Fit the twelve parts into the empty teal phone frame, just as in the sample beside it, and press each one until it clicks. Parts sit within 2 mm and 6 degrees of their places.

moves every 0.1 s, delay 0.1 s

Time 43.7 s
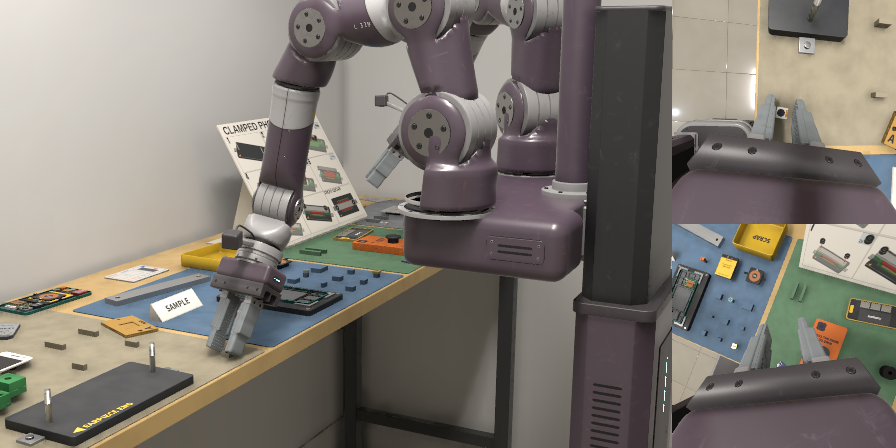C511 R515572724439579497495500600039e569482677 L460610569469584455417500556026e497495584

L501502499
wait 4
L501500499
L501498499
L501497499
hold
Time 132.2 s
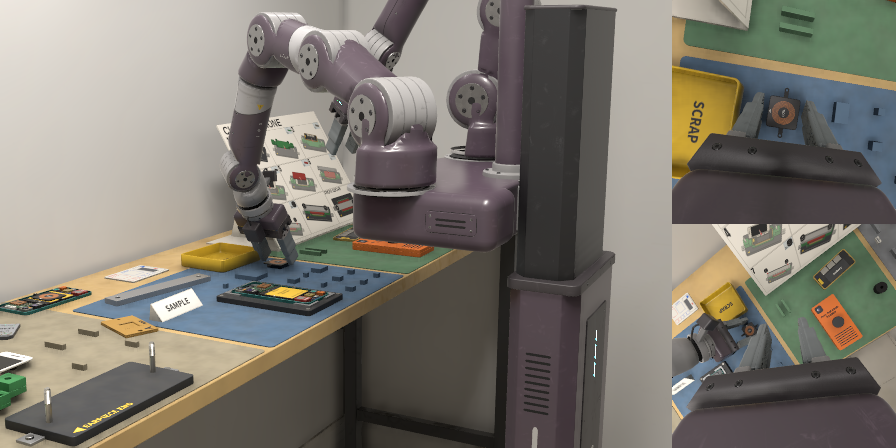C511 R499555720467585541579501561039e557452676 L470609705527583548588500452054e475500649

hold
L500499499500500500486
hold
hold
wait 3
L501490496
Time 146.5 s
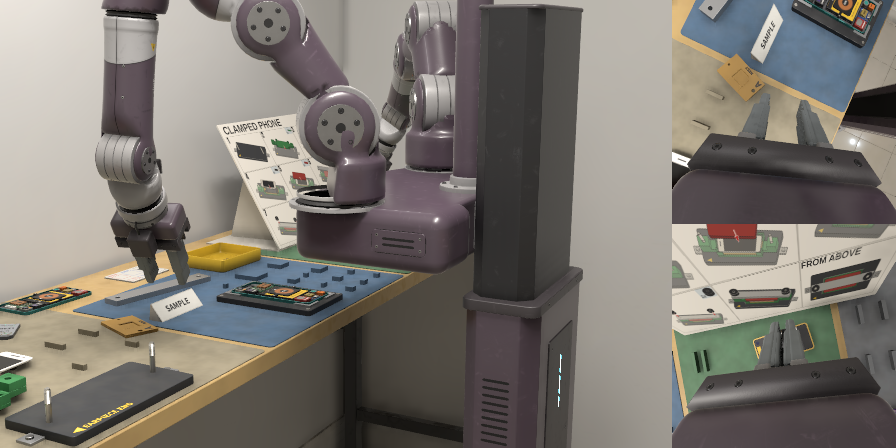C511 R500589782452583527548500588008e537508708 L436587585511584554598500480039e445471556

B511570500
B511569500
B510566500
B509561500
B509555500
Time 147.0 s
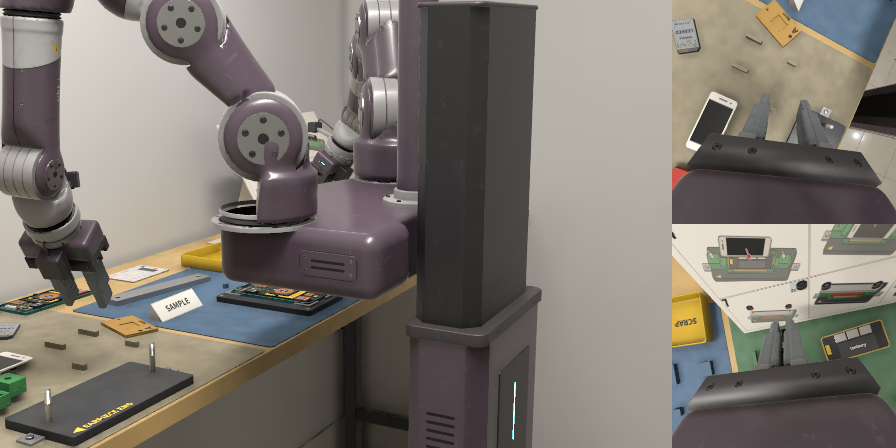C511 R479588753452583527548499588008e516508679 L415587555512583554598499480039e424471528

B507547499
B506539500
B504529500
B503519500
B501509500
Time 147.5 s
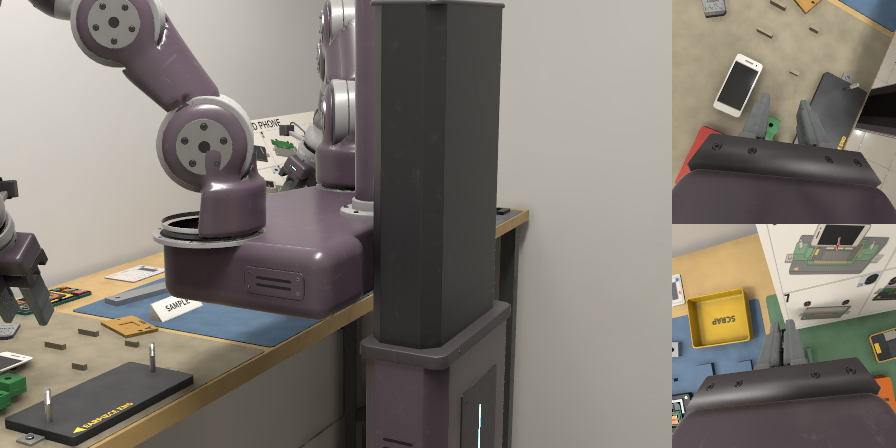C511 R466588735452583527549499587008e502508660 L402587538512583554598499480039e410471509

hold
hold
hold
hold
hold
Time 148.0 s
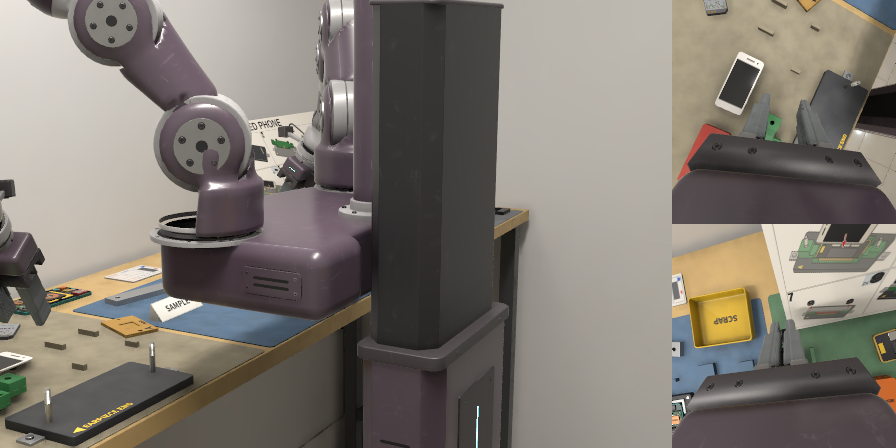C511 R466589735452583527548500587008e501508658 L402587538511584554598500480039e409471507

hold
hold
hold
R497500489499502501500
R492500477498506503500
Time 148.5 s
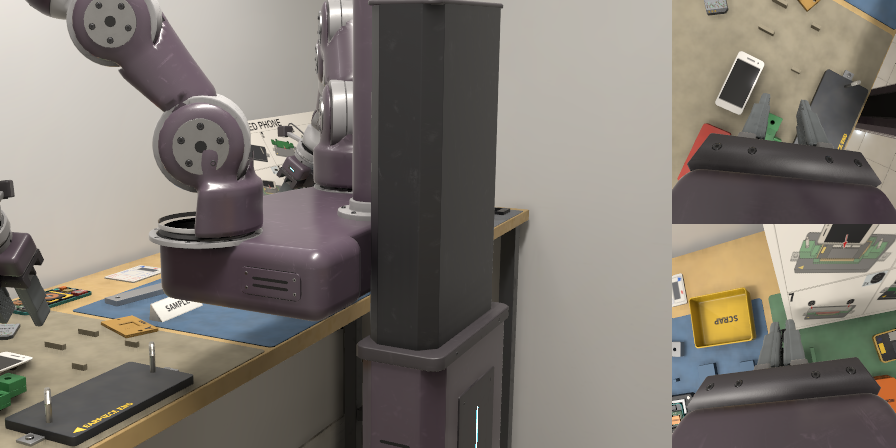C511 R466588734452583527549500587008e501508658 L402587537511584554598500480039e409471507

R485500465495514506500
R479502457492521508500
R478503453490526508500
R481504452488528507500
R485505452488530505500
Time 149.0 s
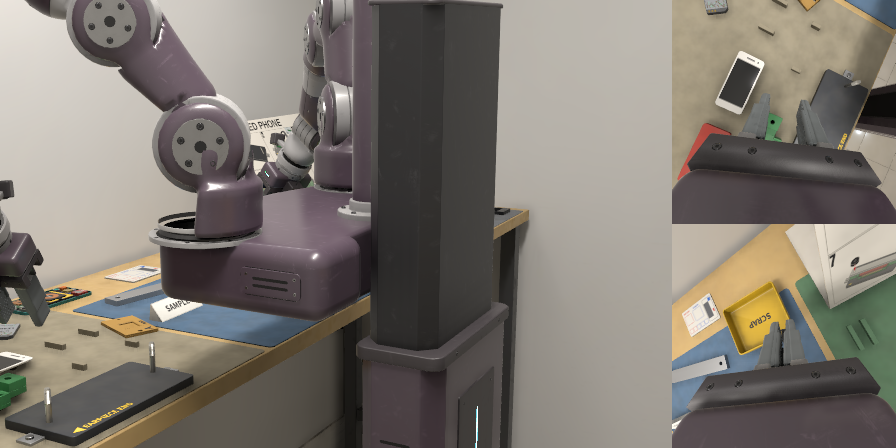C511 R457590715453581534574516565008e497499645 L402587537512584554598499480039e409471507

R488506452488531502500
R493506451489532499500
R497506451490531496500
R501506450493531493500
R504506450496530491500
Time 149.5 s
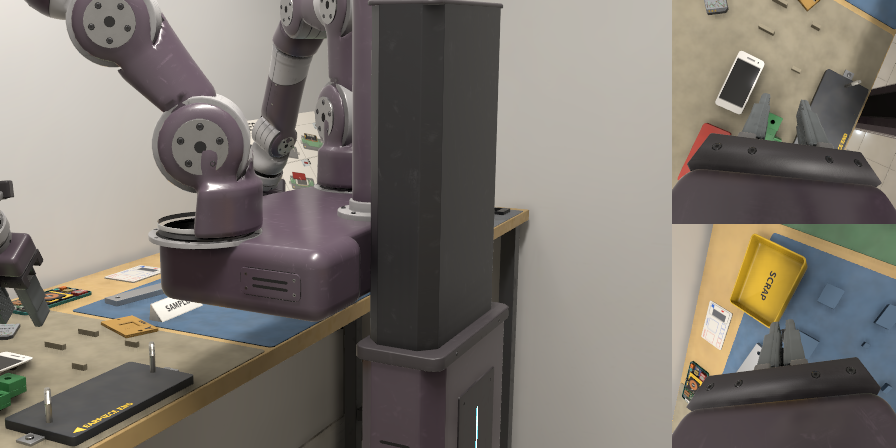C511 R453593689474588540597523512008e490488632 L402587537511584554598500480039e409471507

R508507449499529489500
R511509448502528487500
R512511449505525486500
R512513453506522487500
R509514466505515490500
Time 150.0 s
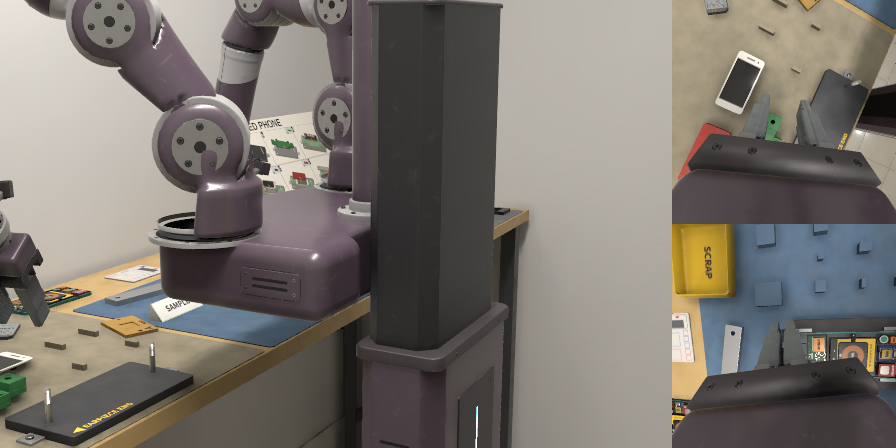C511 R458598663514587547593505464008e474483622 L402587537511584554598500480039e409471507

R506514479504508494500
R502510491502503498500
R501504497500501500500
hold
hold
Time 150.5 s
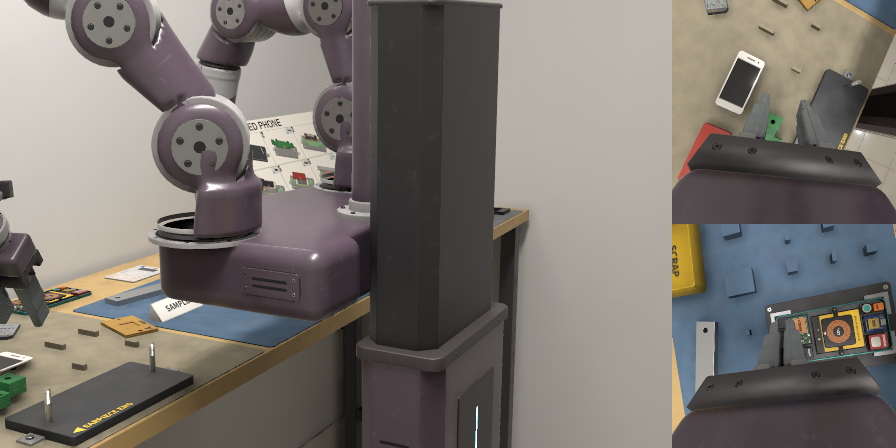C511 R460603655526583549589500454008e465489617 L402587537511584554598500480039e409471507

hold
hold
R500500501
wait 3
R500501501
R500503501500499500500
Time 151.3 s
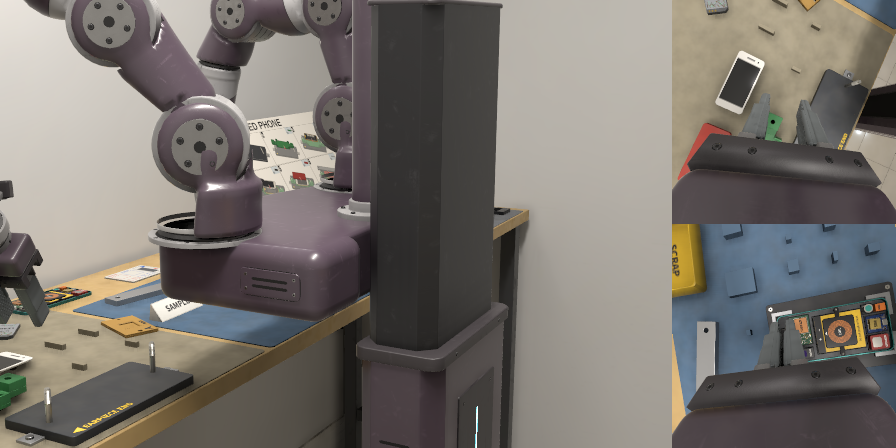C511 R460603656525584549589500454008e465489617 L402587537512583554598499480039e409471507

R500504501
R501503500
R501503500
R501503500
hold
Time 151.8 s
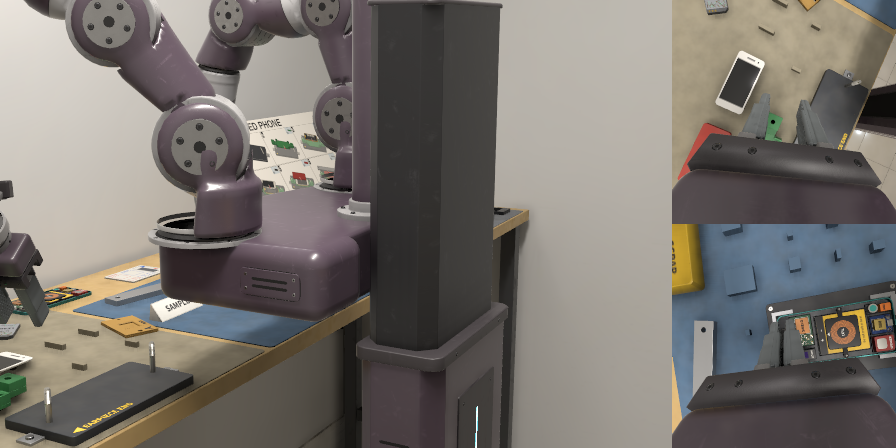C511 R460605656525583549589500455008e465491618 L402587537512584554598499480039e409471507

hold
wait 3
R502500499
hold
hold
R501499500
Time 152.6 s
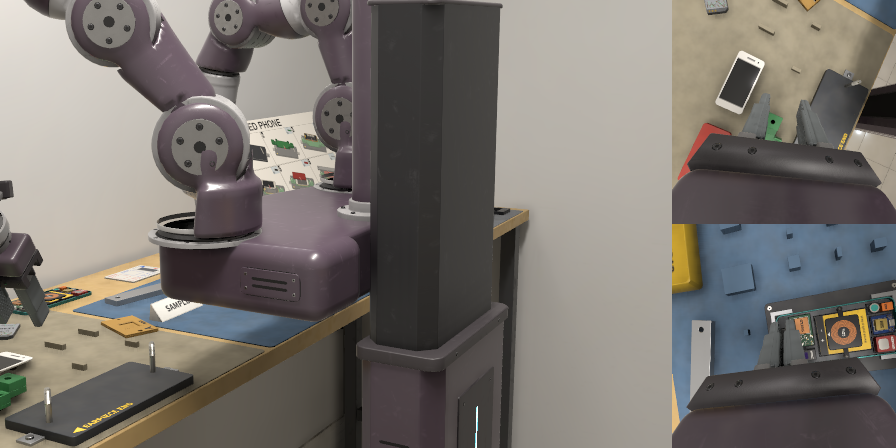C511 R460605656525583549589500455008e464491618 L402587537512584554598499480039e409471507

hold
R501499500500500500510
R501499500500500500503
hold
R501496500
R501492500
R501493501
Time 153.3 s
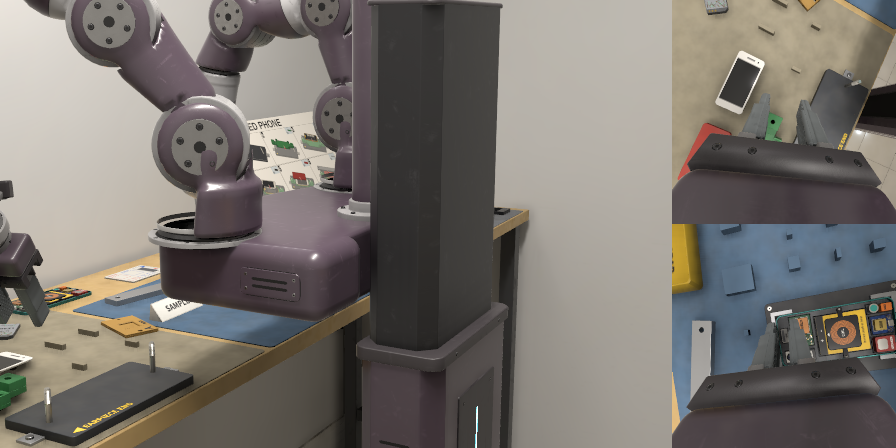C511 R460605656525583549589500455018e465491618 L402587537512584554598499480039e409471507

R502496502
hold
hold
R500500500500500500489
hold
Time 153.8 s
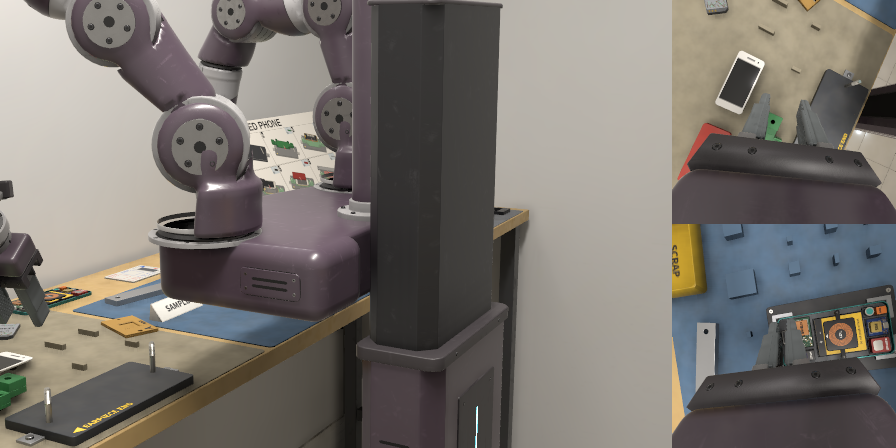C511 R460603657525584549589500455011e465489618 L402587537512584554598499480039e409471507

R501500500
R501503500
R501507500
R501509500
R501508500
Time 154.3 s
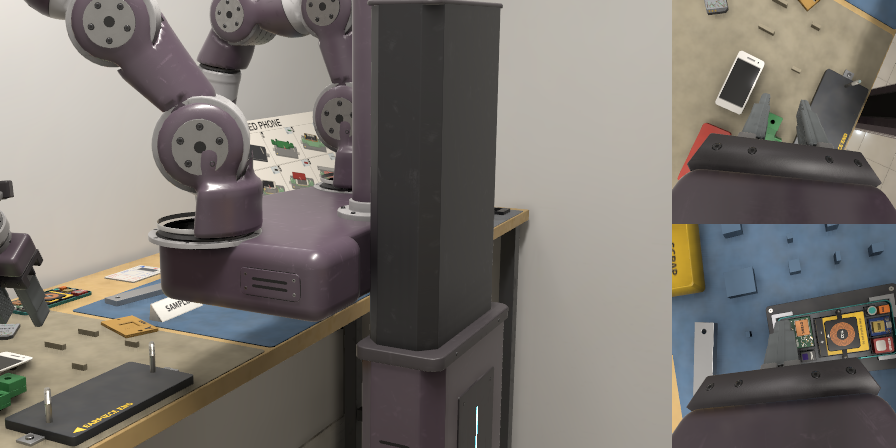C511 R460605657525583549589499455000e465491618 L402587537512583554598500480039e409471507

R501510500
R501513500
hold
hold
hold
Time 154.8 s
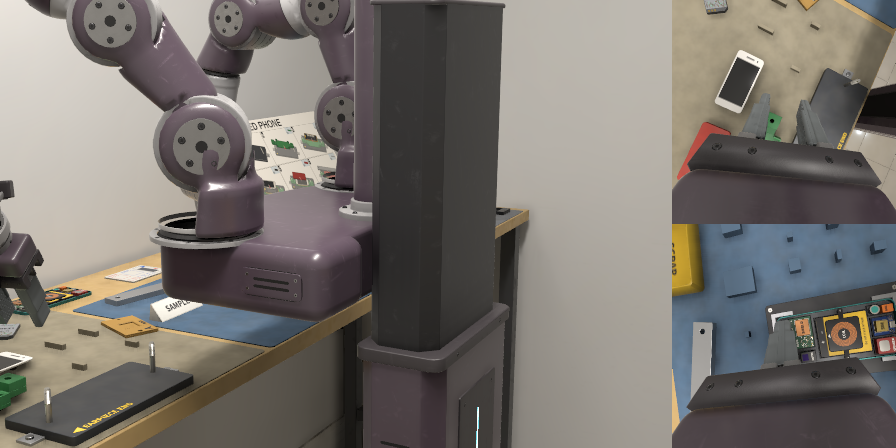C511 R460605657525582551589500455000e464492618 L402587537511583554598500480039e409471507

R502505500
R501496499
R498488494
R495479487499500501540
R492470481500500500540
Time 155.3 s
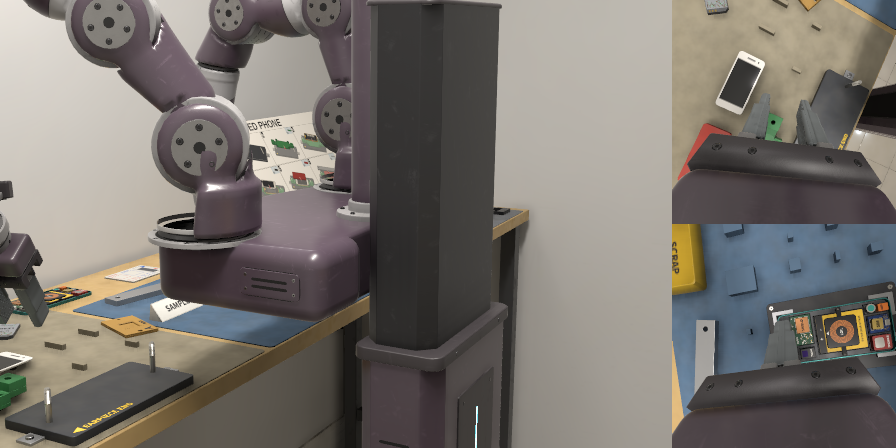C511 R459602655525583549589500455000e465490617 L401587537512584554598499480039e409471507

R490463478500500500540
R488461476499500500540
R489466477499500500540
R493479485499500499513
hold
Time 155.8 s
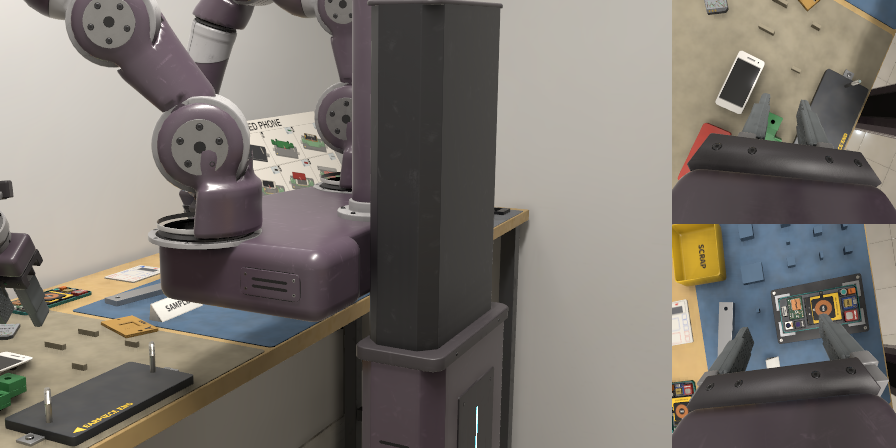C511 R454585644524584549590500456094e469476608 L402587537512583554598499480039e409471507

R501499499500501500500
hold
hold
hold
hold
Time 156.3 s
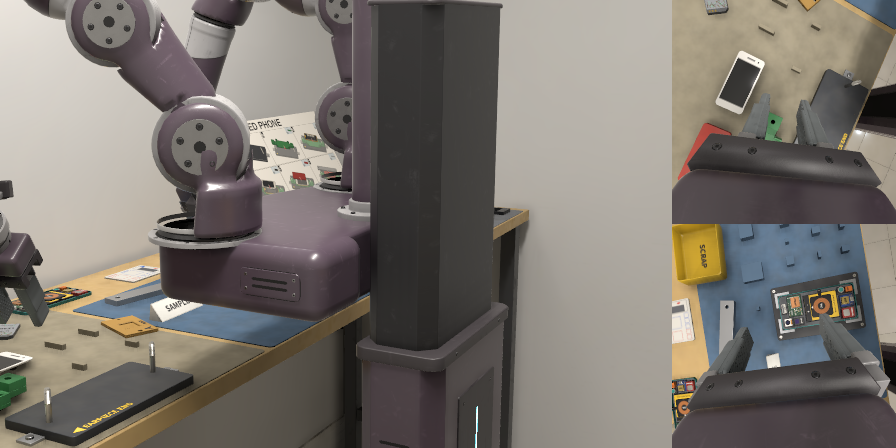C511 R453584643525584549589500455094e469474607 L402587537512583554598499480039e409471507

hold
hold
hold
hold
hold
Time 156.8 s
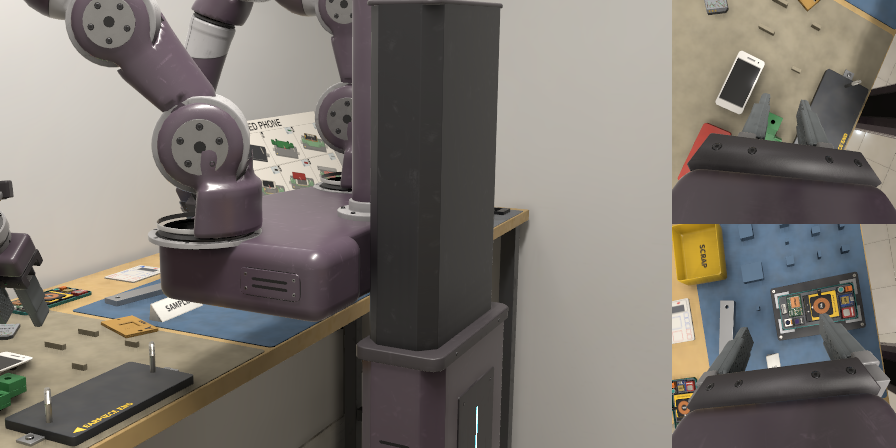C511 R453584643525584549589500455094e469474607 L402587537512583554598499480039e409471507

done
